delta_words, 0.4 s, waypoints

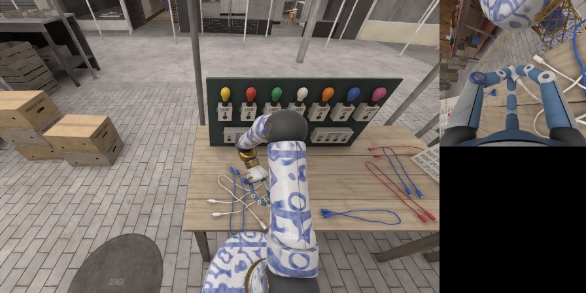R 195 647 320, 37 55 -75, -25 83 49, 11, tips 0 -11 145, 15 6 147, -13 4 147. Base. Head 0 46. Camera 775, 0 72 70, 100 0 0

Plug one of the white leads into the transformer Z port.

R right 0 tipaway 0 close 11t500500500i494499497m506499497 B500500500
